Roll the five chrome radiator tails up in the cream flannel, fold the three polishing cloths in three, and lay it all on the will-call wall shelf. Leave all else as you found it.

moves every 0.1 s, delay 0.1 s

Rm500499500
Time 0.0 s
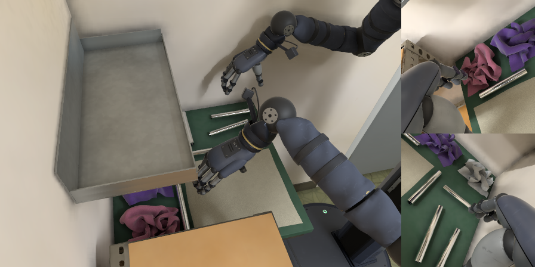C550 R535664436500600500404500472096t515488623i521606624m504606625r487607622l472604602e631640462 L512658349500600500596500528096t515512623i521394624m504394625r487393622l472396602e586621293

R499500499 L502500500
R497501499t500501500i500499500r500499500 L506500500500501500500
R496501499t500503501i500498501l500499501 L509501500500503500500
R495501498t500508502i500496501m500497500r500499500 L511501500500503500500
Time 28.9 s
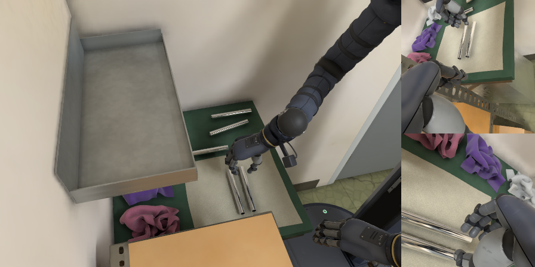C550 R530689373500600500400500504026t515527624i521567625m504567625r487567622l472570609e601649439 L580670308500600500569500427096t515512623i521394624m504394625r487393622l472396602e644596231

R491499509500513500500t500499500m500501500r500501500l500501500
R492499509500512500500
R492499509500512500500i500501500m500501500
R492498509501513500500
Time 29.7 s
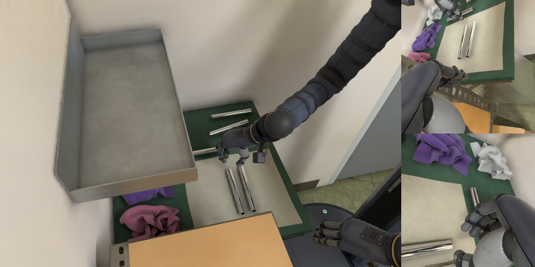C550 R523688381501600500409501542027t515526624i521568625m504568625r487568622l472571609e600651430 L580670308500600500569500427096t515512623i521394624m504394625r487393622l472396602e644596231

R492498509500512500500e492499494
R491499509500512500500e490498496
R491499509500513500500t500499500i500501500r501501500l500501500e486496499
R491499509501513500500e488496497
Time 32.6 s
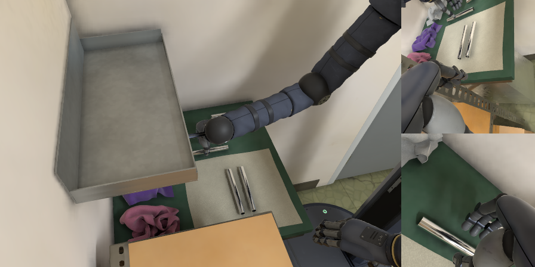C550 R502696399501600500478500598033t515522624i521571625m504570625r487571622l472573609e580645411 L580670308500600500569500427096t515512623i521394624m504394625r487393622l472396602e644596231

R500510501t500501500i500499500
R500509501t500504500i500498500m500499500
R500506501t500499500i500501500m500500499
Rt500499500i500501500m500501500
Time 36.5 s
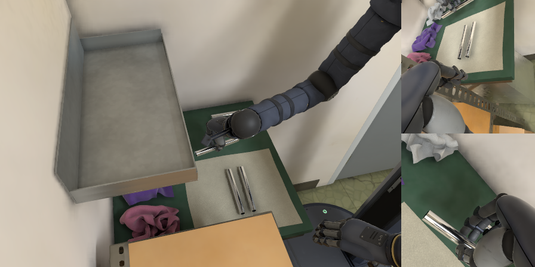C550 R512688394500600500449500586012t516534623i520562625m504561625r487559621l473559609e589649419 L580670308500600500569500427096t515512623i521394624m504394625r487393622l472396602e644596231

R511499493500487500500t500511497i500492498r501499500
R511499493500488500500
R512499493500488500500
R512498493500487500500e507501514
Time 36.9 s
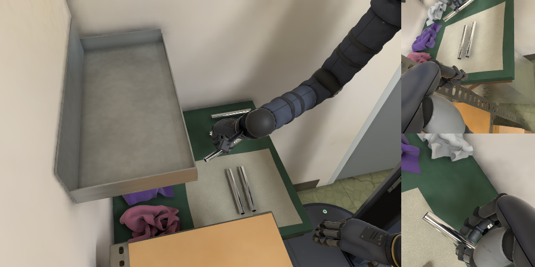C550 R517687391500600500433500575012t515534624i521561625m504561625r488559621l473559609e594650424 L580670308500600500569500427096t515512623i521394624m504394625r487393622l472396602e644596231

R512498493500487500500t500513496l500499500e506500515
R511498493500488500500e506500513
R512499493500488499500
R512499493500487499500
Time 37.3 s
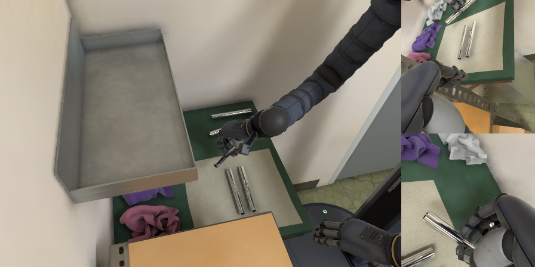C550 R522687388500600501420499560012t515534624i521561625m504561625r488558621l472558609e597651430 L580670308500600500569500427096t515512623i521394624m504394625r487393622l472396602e644596231

R512499493500487500500
R512498493499488500500
R511498492499488500500
R512500491500487500500
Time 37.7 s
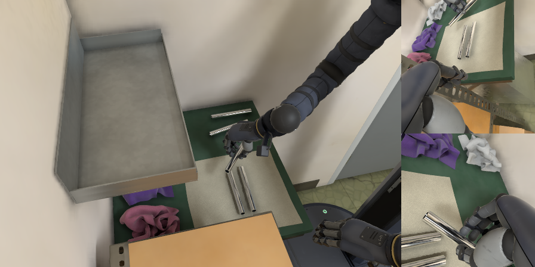C550 R528686384500600500410500544012t515534624i521561625m504561625r488558621l472558609e600650436 L580670308500600500569500427096t515512623i521394624m504394625r487393622l472396602e644596231

R512501490500487500500
R511501489500488500500
R511502488500488500500
R512503488500487500500
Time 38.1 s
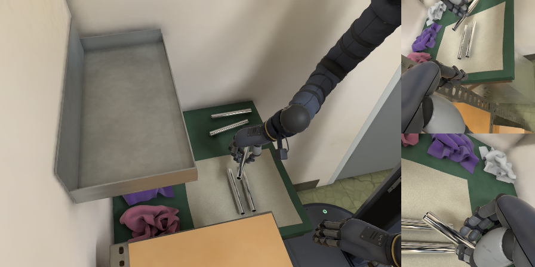C550 R533687380500600500403500525012t515534624i521561625m504561625r488558621l472558609e602650440 L580670308500600500569500427096t515512623i521394624m504394625r487393622l472396602e644596231

R511502488500488500500e499497509
R511502488500488500500
R511502488500487500500
R511502488499488500500
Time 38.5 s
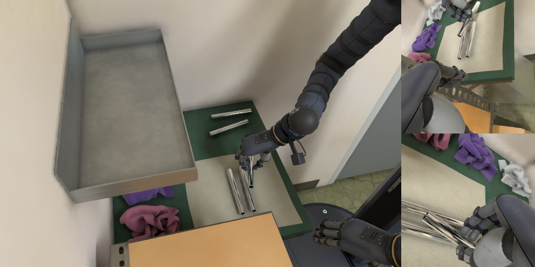C550 R538688374500600501400500506012t515534624i521561625m504561625r488558621l472558609e602649443 L580670308500600500569500427096t515512623i521394624m504394625r487393622l472396602e644596231

R511502488499488500500
R510502489500489500500
R510502491500490499500
R508502492500491500500
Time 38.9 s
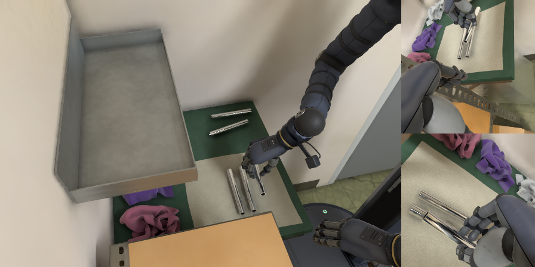C550 R542689369500600500401500488012t515534624i521561625m504561625r488558621l472558609e602648445 L580670308500600500569500427096t515512623i521394624m504394625r487393622l472396602e644596231

R507504493500493500500
R505506494500495500500
R504507496500497500500
R503508498500498500500
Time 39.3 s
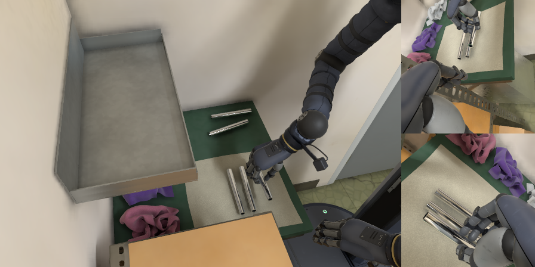C550 R545692366500600500402500479012t515534624i521561625m504561625r488558621l472558609e602648446 L580670308500600500569500427096t515512623i521394624m504394625r487393622l472396602e644596231

R502509499
R501509499
R501507499
hold
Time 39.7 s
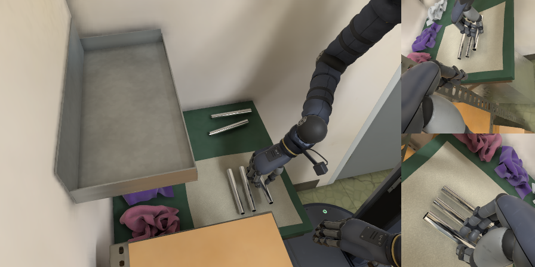C550 R546696366500600500403500477012t515534624i521561625m504561625r488558621l472558609e603648445 L580670308500600500569500427096t515512623i521394624m504394625r487393622l472396602e644596231

hold
hold
R500501501
R499503501
R499505501
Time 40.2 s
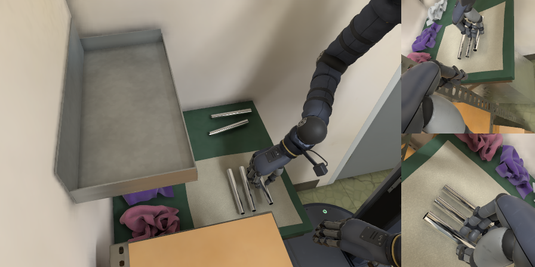C550 R546697366500600500403500478012t515534624i521561625m504561625r488558621l472558609e604648445 L580670308500600500569500427096t515512623i521394624m504394625r487393622l472396602e644596231

R499505500
R500505500
R500505500499499500500
R499505501
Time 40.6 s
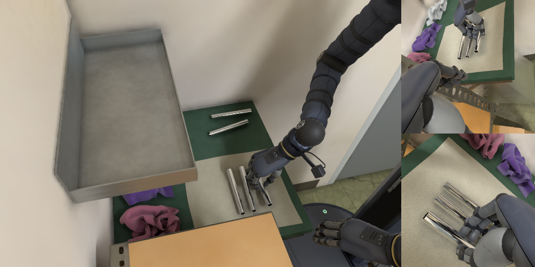C550 R545699366500600500403500478012t515534624i521561625m504561625r488558621l472558609e604648445 L580670308500600500569500427096t515512623i521394624m504394625r487393622l472396602e644596231

R499504501t501512496i500491497m501497499
hold
Rt501508498i500494498m500498500r500499500
Rt500503499i500498499m500499500
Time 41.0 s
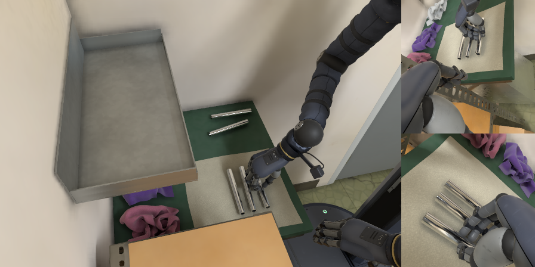C550 R545700366500600500403500477010t515536623i521560625m504561624r488559621l472558609e604648445 L580670308500600500569500427096t515512623i521394624m504394625r487393622l472396602e644596231

Rt500499500i500501500m499501500r500501500l500501500
Rt500498500i500503500m500503500r500503500l500503500
Rt500497500i500504500m500504500r500504500l500504500
hold
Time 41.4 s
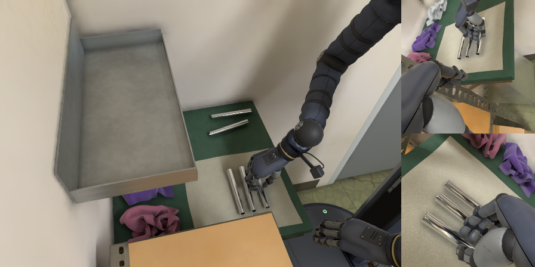C550 R545700366500600500403500477013t515534624i521562625m504562625r488560621l472559609e604648445 L580670308500600500569500427096t515512623i521394624m504394625r487393622l472396602e644596231

Rm500501500
Rm500499500
hold
hold
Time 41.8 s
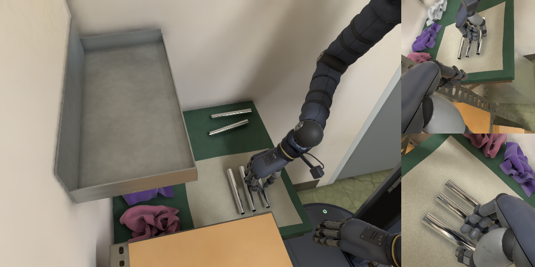C550 R545700366500600500403500477018t515531624i521565625m504564625r488562621l472562609e604648445 L580670308500600500569500427096t515512623i521394624m504394625r487393622l472396602e644596231

hold
hold
R500498500
R500496500m500501500e496499502
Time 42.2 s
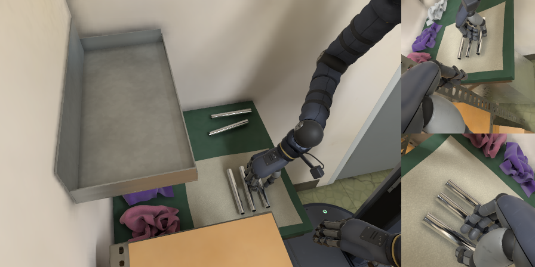C550 R545700366500600500403500477018t515531624i521565625m504563625r488563621l472562609e604648445 L580670308500600500569500427096t515512623i521394624m504394625r487393622l472396602e644596231

R500494501t500499500r500502500l500502500
R500492501t500497500i500501500m500502500r500504500l500507500
R500490500m500502500r500504500
R499489499t500494501i500504501m500505501r500506500l500507500
